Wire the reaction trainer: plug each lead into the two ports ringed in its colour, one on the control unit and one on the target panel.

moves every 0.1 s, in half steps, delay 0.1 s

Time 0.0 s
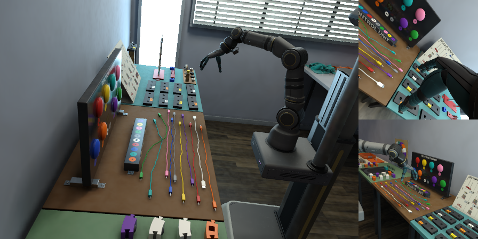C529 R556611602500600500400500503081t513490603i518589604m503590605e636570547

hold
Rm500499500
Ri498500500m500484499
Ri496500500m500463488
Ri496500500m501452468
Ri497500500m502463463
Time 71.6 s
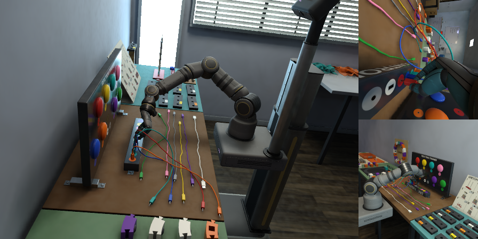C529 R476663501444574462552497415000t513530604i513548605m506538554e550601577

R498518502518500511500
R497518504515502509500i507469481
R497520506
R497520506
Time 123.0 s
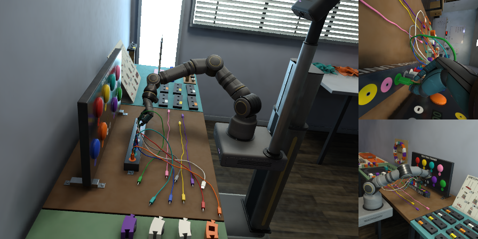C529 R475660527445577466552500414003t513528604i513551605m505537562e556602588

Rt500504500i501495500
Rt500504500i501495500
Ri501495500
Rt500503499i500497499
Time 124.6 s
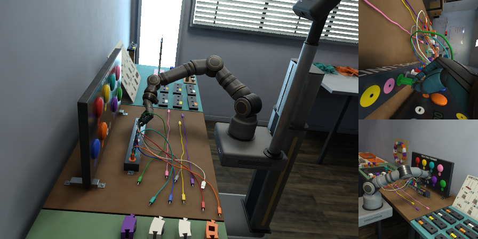C529 R475662527445576466552499415000t509534604i514546606m506537554e556603589

R491522502m500501499
R488524500
hold
hold
hold
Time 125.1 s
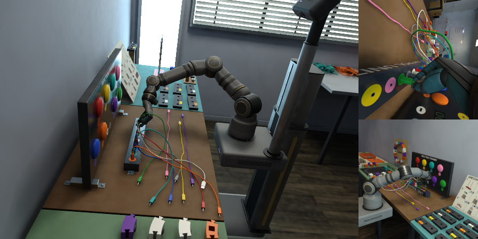C529 R474663527445576466552499415000t510534604i514546606m506538553e555604588

hold
R495506503t504509497i501489496
R495498503t503502499i500496498m500499504
R497490506t503494500i499505499m500500506
R503482507t502491500i499507499m500499505
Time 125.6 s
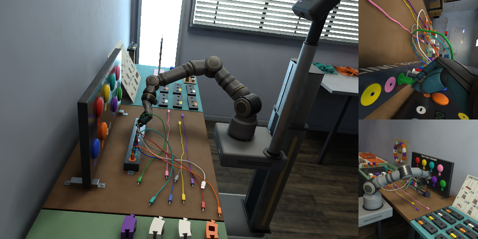C529 R474663527445577466552499415000t511533604i513548606m506537556e555604588

R516466513t502490500i499507499
R531450520502498498500t500494500i499506500m500500502
R538440523512492492500i500502500
R542438526523486486500m500500502
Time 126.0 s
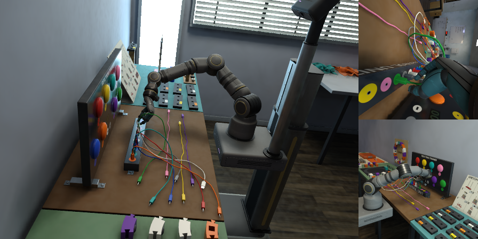C529 R477656529446577467553500415009t513524604i513555605m506537560e559599589

R540444528532482481500m500500502
R539454534537480478500
R534470545539480477500m500500502
R531486554539480477500
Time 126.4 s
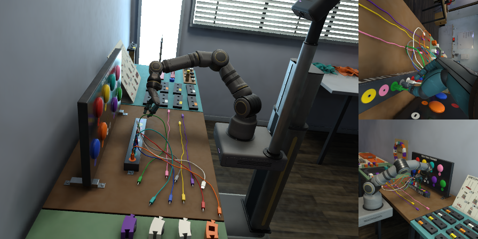C529 R484649535457587477561509421009t512524604i513555605m506537562e561593583

R529498562541478477500
R528506566541478477500
R528510568541478477500
R528512568539478477500
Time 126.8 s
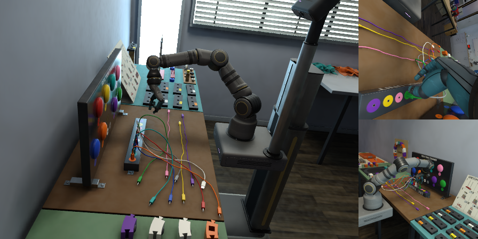C529 R489649545470595492571517432009t512524604i513555605m506537563e558592579

R528514568539480477500
R528516568539480477500
R528516568541480477500
R528514568541478477500
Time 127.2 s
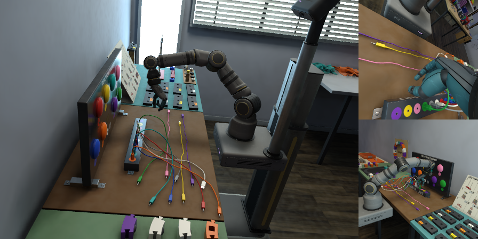C529 R494652556482598510581520444009t512524604i513555605m506537563e556593576

R528514568539478477500
R528514568539478477500
R528516568539478477500
R528516566539478477500
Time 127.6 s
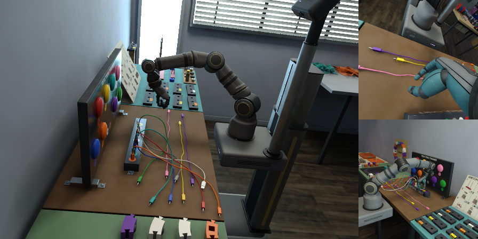C529 R498654567492596528589520459009t512524604i513555605m506537563e554594574

R528516566541478477500
R528516566541480477500
R527520564541480477500
R526526560539478477500
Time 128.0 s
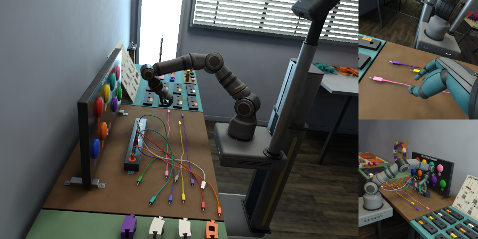C529 R503657578499588548595516473009t512524604i513555605m506537563e552594573

R521536553539478477500
R518544546539478477500
R512554537539478479500
R509560528539480479500
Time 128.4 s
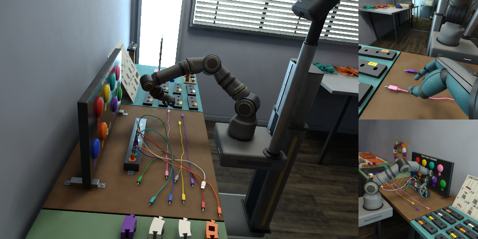C529 R506662586502576565599508487009t512524604i513555605m506537563e549597571

R505556519532482481500e468536476
R504546513525486486500e472530475
R501530506e481518480
hold
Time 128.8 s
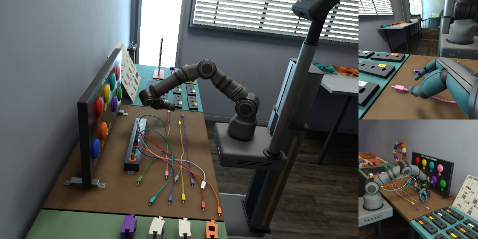C529 R507670589503565576600501496009t512524604i513555605m506537563e545602568

R500506502502498498500
hold
hold
hold
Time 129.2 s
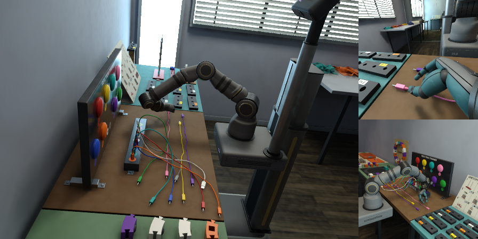C529 R507671589502564577600500497009t512524604i513555605m506537563e544603567

R503514517
R504530533
R506540544
R504538545
R503532539
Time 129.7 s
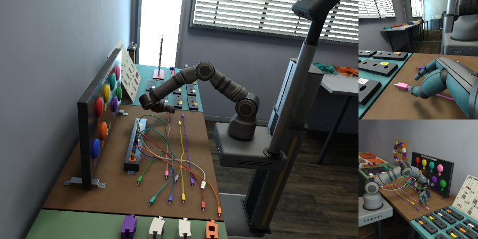C529 R507675594503564577600500497009t512524604i513555605m506537563e544605569

R502528533
R502518523
hold
hold
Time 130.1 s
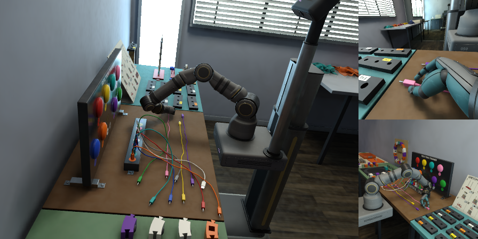C529 R508679599503564577600500497009t512524604i513555605m506537563e544607571

R500502502t500502500i500499500
Rt500504500i500497500
hold
Rt499504500i500497500
